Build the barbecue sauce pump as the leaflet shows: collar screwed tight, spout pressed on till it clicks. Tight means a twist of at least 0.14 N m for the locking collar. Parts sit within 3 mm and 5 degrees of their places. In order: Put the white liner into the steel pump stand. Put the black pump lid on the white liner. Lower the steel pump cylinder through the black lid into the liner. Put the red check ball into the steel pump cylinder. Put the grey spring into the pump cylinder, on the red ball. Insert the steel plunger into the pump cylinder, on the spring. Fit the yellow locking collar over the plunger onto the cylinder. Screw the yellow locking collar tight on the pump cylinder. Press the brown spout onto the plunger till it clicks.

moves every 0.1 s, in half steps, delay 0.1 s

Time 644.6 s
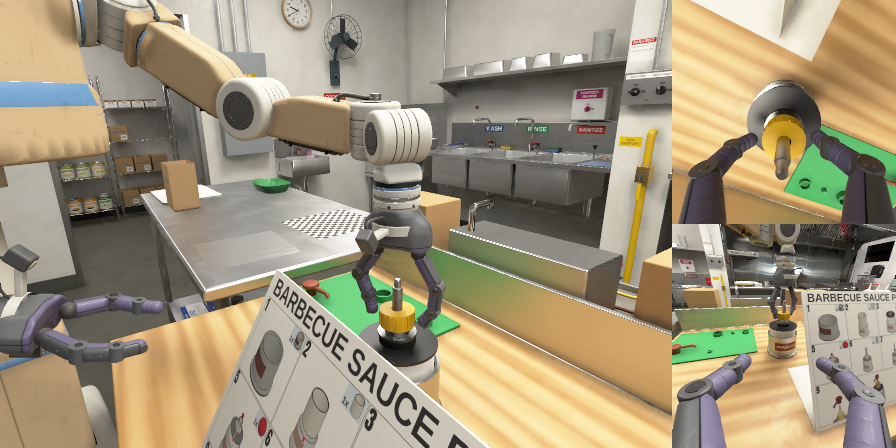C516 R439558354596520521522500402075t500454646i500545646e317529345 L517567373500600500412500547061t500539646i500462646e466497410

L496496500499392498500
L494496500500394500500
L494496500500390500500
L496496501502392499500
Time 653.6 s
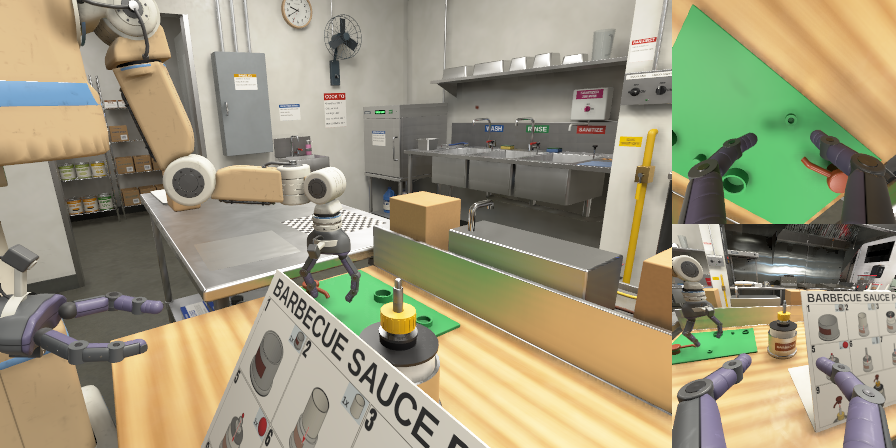C516 R439558354596520521522500402075t500454646i500545646e318528345 L493593441500600500405500532061t500539646i500461646e427528438

L461468591500412500500
L461468586500420500500
L466478572503440501500
L473494552503466501500
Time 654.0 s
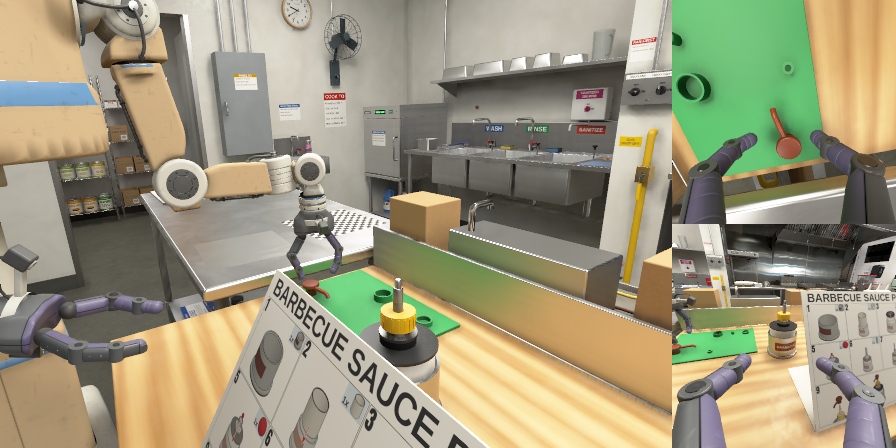C516 R439558354596520521522500402075t500454646i500545646e318528345 L484587463500600499409500459061t500539646i500461646e422528436

L483502528503488501500
L493500509
hold
hold
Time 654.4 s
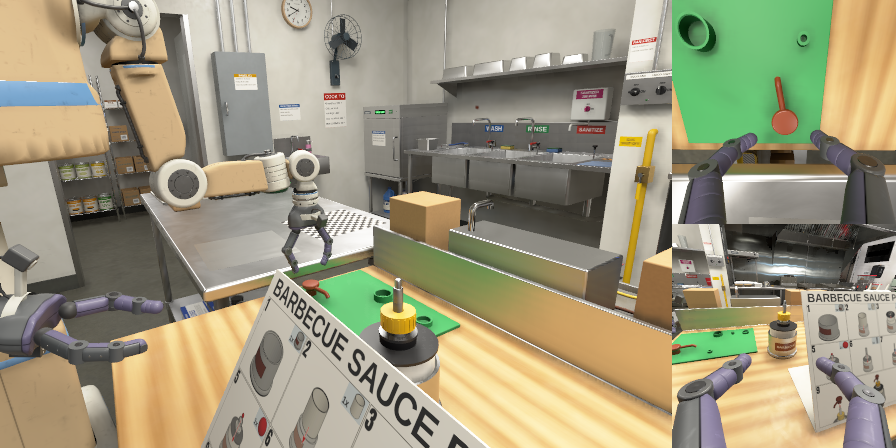C516 R439558354596520521522500402075t500454646i500545646e318528345 L480587471500600500417500445061t500539646i500461646e421529438

hold
hold
L499498498
hold
hold
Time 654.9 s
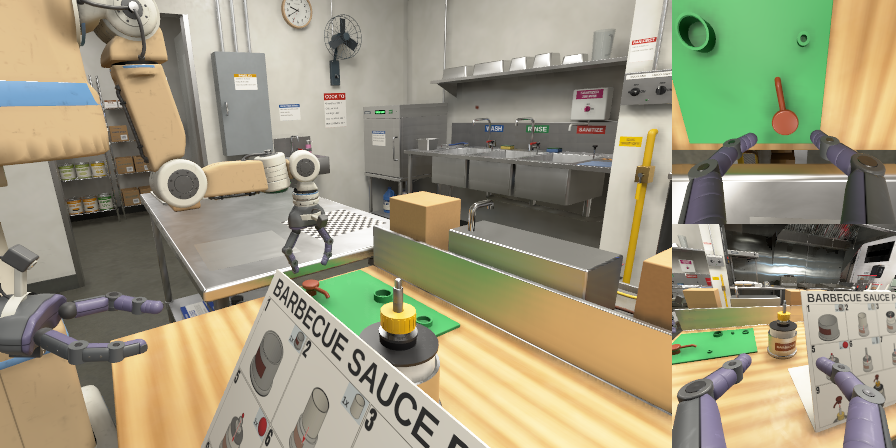C516 R439558354596520521522500402075t500454646i500545646e318528345 L480587470500600501416500445061t500539646i500461646e421529438

hold
L497514499499500498500i500501500
L497534499
L496540500497498499500
